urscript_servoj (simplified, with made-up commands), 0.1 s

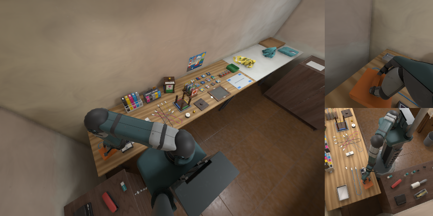R joints -44 71 109 -47 45, 415 395 110, -9 51 -86, 99 17 0, 22, tips 15 22 124, 15 73 125, 6 45 63. Torso joints 937. Base. Camera -2 134 1016, 46 -31 -83, -55 -83 0
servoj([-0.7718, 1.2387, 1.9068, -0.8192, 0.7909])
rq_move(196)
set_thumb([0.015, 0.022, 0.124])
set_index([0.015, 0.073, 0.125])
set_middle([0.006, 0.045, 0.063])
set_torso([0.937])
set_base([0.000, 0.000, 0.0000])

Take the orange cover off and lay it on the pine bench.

servoj([-0.7831, 1.3469, 1.8003, -0.8308, 0.7930])
rq_move(237)
set_thumb([0.020, 0.067, 0.104])
set_index([0.022, 0.030, 0.105])
set_base([0.000, 0.000, -0.0003])
